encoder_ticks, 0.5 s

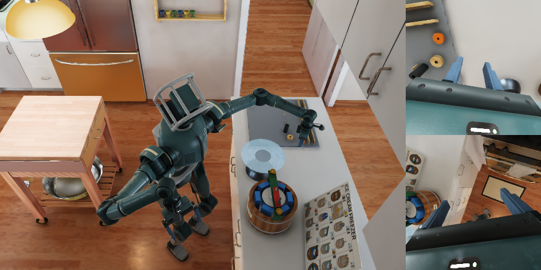R joints 130 78 -86 112 -80 106 -125, 390 -380 373, 42 0 -91, -32 -94 -15, 110. L joints 92 72 -92 69 91 -90 15, 466 548 122, 0 -1 -100, 30 -95 1, 44. Torso joints 466. Base. Camera 804 -776 1507, -44 53 -73, 77 63 0
3523,2938,1067,3317,1134,3250,630,110,3097,2864,997,2838,3084,1026,2222,44,466,0,0,2048

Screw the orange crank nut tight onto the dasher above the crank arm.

3522,2939,1066,3318,1134,3249,629,110,2996,2833,1005,2583,3115,1109,2148,44,465,0,0,2048
